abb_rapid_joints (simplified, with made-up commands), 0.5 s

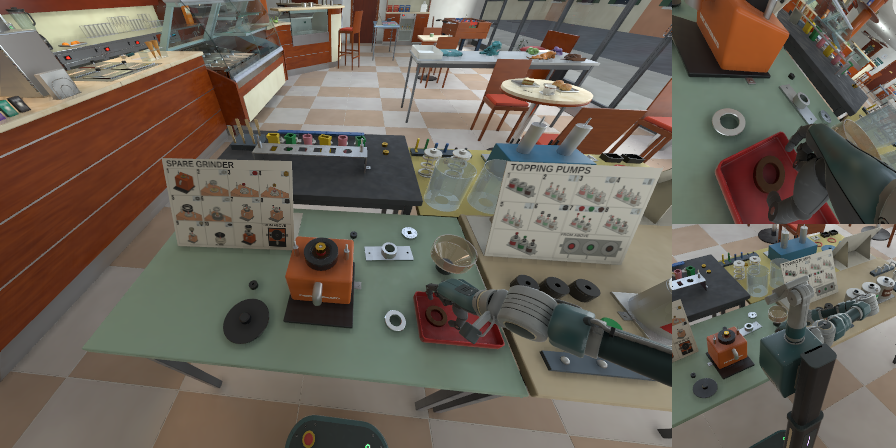R joints 88 83 -122 124 48 -28 31, 408 -246 44, 0 0 -100, 86 51 0, 41, tips 15 8 117, 15 85 118, 6 44 73, -10 41 64, -21 39 58. Torso joints 690. Base. Head 6 46. Camera 132 3 632, 69 7 -72, 10 -99 0
MoveAbsJ [87.6,82.6,-122.2,123.8,48.3,-27.7,31.2], v10, fine, tool0;
g_MoveTo 40.9;
Set_thumb [15.1,8.5,117.2];
Set_index [15.4,85.1,117.9];
Set_middle [6.2,43.7,72.7];
Set_ring [-9.9,41.1,63.7];
Set_little [-21.3,38.9,58.2];
Set_torso [689.6];
Set_base [0.0,0.0,0.0];
Set_head [5.7,45.9];

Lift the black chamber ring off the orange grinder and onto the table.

MoveAbsJ [88.8,83.5,-121.6,124.7,50.9,-29.1,29.1], v20, fine, tool0;
g_MoveTo 41.5;
Set_thumb [15.1,8.0,117.5];
Set_index [15.4,84.9,118.0];
Set_middle [6.2,43.7,74.1];
Set_ring [-9.9,40.7,65.3];
Set_little [-21.0,39.0,58.9];
